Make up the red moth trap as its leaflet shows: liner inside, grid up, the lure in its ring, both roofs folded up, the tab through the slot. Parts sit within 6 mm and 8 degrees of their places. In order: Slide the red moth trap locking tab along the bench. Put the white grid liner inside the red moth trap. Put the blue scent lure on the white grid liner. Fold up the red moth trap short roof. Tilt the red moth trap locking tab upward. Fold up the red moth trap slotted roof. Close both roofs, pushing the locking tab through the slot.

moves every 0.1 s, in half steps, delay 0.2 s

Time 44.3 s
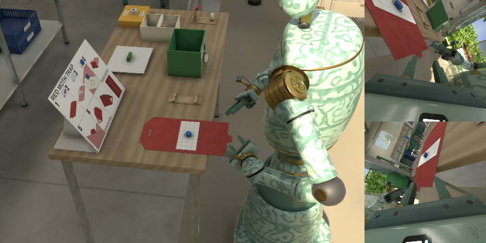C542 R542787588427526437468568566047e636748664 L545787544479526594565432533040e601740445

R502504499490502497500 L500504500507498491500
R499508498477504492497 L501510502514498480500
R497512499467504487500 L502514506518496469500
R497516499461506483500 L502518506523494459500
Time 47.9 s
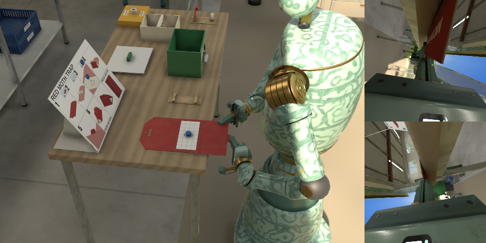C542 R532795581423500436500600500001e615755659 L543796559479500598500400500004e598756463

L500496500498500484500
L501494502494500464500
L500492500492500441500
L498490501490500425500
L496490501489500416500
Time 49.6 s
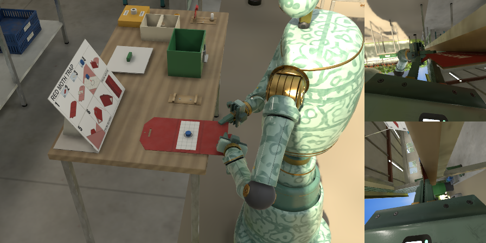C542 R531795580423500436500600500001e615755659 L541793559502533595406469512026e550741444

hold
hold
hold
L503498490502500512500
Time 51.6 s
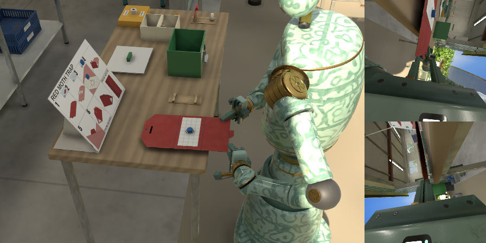C542 R534789580423500436499600500001e618753662 L538782530482524595509404526026e594732436

R514448499 L465482477494510545504
R512456498 L440480494496512529500
R510462498499500503500 L415480507499514515507
R508470499 L398482518500514506500
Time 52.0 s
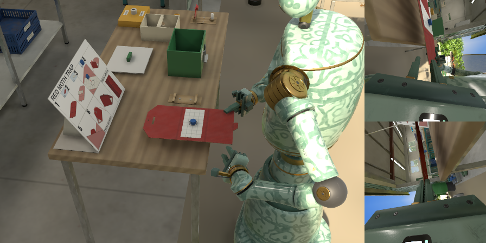C542 R537778580423498436497600501001e624750665 L533778523481521596547416528028e597731437

R506478498501500502500 L391482523499514503503
R504486499 L388480522498514501500
L388480522500514500504
L388482522500514500500
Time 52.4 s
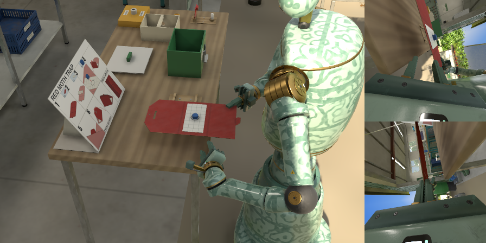C542 R539771580423498436496600501001e627749665 L512775526490521597556420523038e575737436

L386482521500512500504
L386480521498512501500
L388480522498514501503
L397482521498512501500
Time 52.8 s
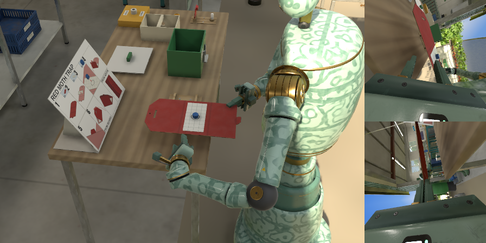C542 R539771579423498436496600501001e628749665 L488771531501520598558420516046e549741444

L408484519498510501500
L432486514500506500500
L457490510500504500500
L476496505
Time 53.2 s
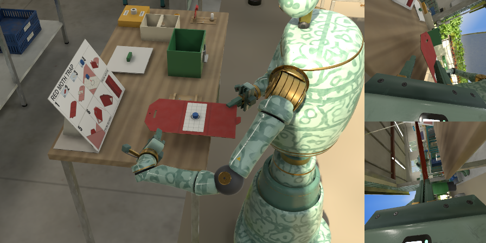C542 R539771579423498436496600501001e628749665 L466767535511521597559420510049e527740459

L487496501
L496498501
L498498501
hold
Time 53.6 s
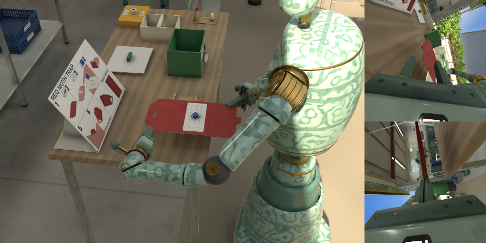C542 R539771579423497436496600501001e627749665 L459766537513521597559420509049e520738465

hold
L500500500
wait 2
L501502502503500490500
L502504506505498479500
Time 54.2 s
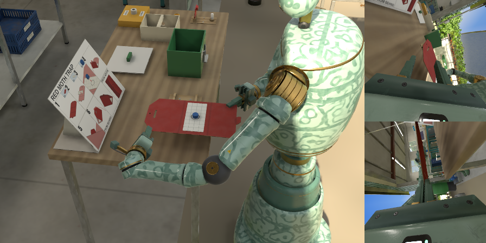C542 R539771579423498436496600501001e627749665 L459766537513521597559420509049e520738465

L504508509507496467500
L502510510508496460497
L502510512510494453500
L502512512508494450500
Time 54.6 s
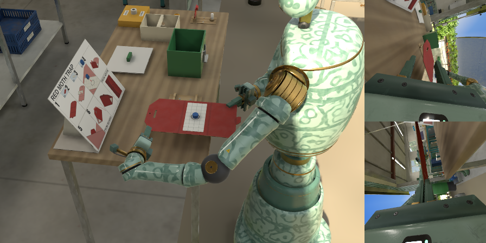C542 R539771579423498436496600501001e627749665 L459767538514516598547412508049e519739467

L503512514508494454500
L503508518507494463494
L505506528506496476500
L505502541504498488494
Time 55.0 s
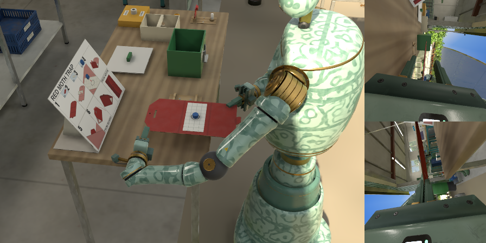C542 R539771579423498436496600501001e628749665 L459769541513504599513401503046e519742473

L504500550
L507498555499500498497
L507498551
L506500543500500500491
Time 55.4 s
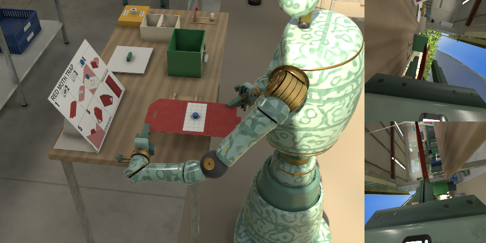C542 R539771579423498436496600501001e628749665 L460770549512500599500400500034e519744477

L502500523
L503500507500500500493
L502498499
L501498497500500500494
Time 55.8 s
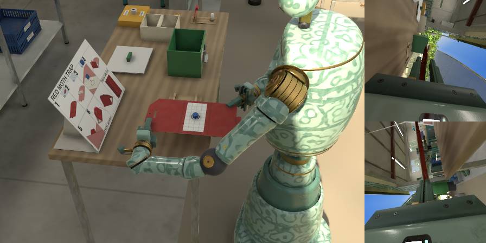C542 R539771579423497436496600501001e627749665 L461770558512500599500400500022e519746481

hold
L500500500500500500497
hold
L500498500500500500497
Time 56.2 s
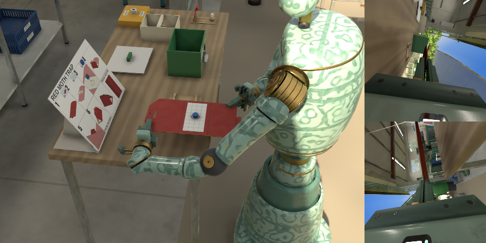C542 R539771579423497436496600501001e627749665 L461770558512500599500400500007e519746481

hold
hold
hold
R500500500499500498500 L500496500502500506500
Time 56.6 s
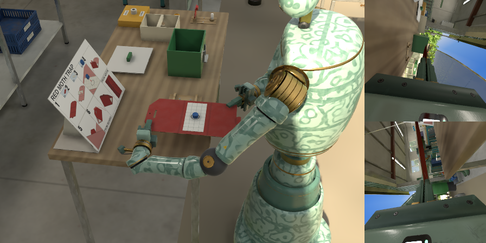C542 R539771579423497436496600501001e628749665 L461770558512500599500400500002e519746481

R500502500499500496500 L500494500502500510500
R498504501497500493500 L500492500502500516500
R496506501498500488500 L497490499502500523500
R494508500499500486500 L498488501505500528500
R494512500498500484500 L500490500503500531500
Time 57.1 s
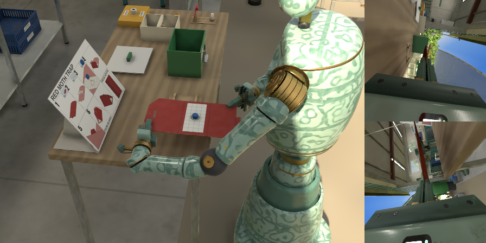C542 R539771579423499436499600500001e628749665 L461769558512500599507400499002e519746480

R494512500496500484500 L504492500503500531500
R494512500496500484500 L504492500503500531500
R491514499498500484500 L504494500503500531500
R491514499498500484500 L506496500503500531500
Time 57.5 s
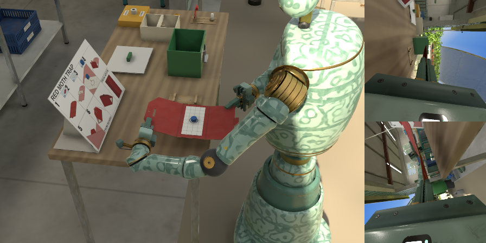C542 R537774580423507436511599499001e630750663 L461767558512500599528404497002e520746480

R491514499497500486500 L510496498503500531500e512512498
R490518502499502486500 L511498500503498531500e514512497
R488520502498502484500 L511500500505498530500e513510495
R488520502498502484500 L513500499505498530500
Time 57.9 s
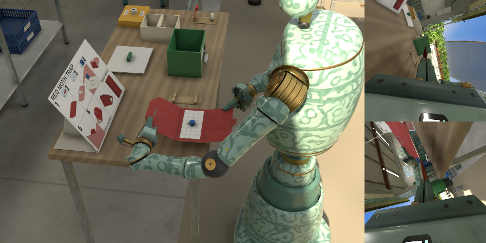C542 R535777580425515435522597497001e636755655 L462766558512500599549413494002e521747479

R488520502498502484500 L513502499505498530500
R488520502498502484500 L515504501505498528500
R488522502498502484500 L517506500503498529500
R488520502498502484500 L517506500503498529500
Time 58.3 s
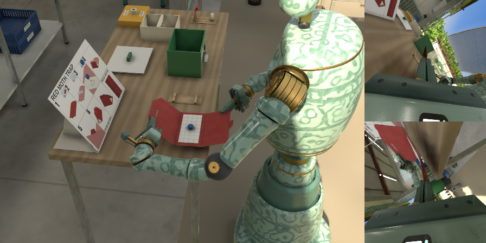C542 R533781580427523435534594495001e637759648 L465767558512500599568427491002e523748478

R488520502499502486500 L514508499504498526500
R488518502499502487500 L514508499503498525500
R491514499500502489500 L513508499504498520500
R494510500501502491500 L509506501502498512500
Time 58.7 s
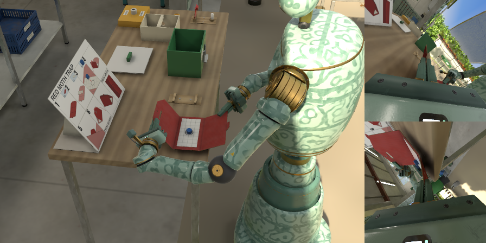C542 R531785581431529434544589493001e635761646 L468768557512500599582444490002e526750476

L504502500500498506500
R498502501
hold
hold
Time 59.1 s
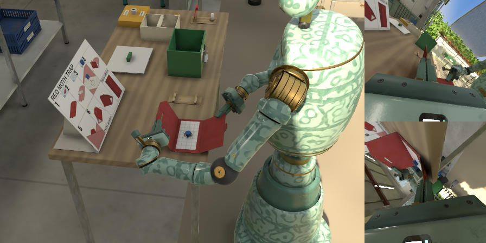C542 R529787581432533434549587493001e634762644 L470769557513500599588453489002e528751475

hold
R498498501500502496500 L501500502
R496496500500502489500 L504500500500498504500
R492496501498502479500 L508498499501498508500
R490496502496500474500 L511498500500498511500
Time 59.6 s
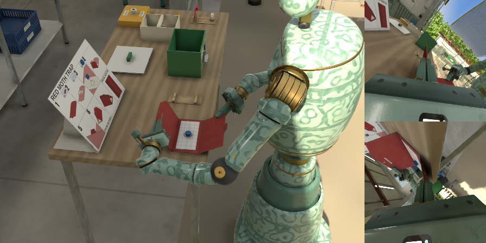C542 R529787581433534434550586493001e634762644 L470769557513500599588454489002e528751475

R487494501495500470500 L513498499501498513500
R486496501496502467500 L513500501501498513500
R483500500495500465500 L515502501501498513500
R483504500494500464500 L515502501499498515500
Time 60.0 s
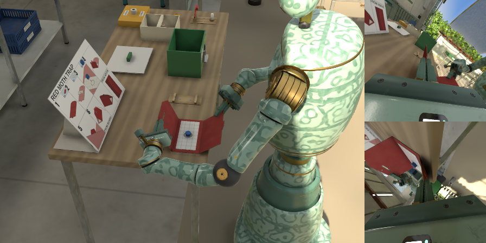C542 R528785581439543433564576491001e629763643 L472769557513499599591461488002e530752474

R481506501494500464500 L516502502499498515500
R479506502496500461500 L514504503499498513500
R477508502496500461500 L514506503499498513500
R477508502496500461500 L514506503499498513500
